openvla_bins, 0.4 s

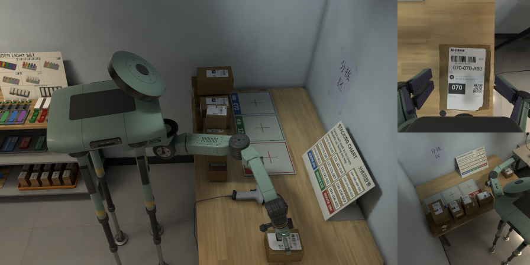R 370 455 1466, 32 67 67, 4 69 -72, 120. Base. Camera 1438, -1 -73 -69

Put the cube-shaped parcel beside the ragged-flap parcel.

108 73 144 128 128 128 255 128 128 128
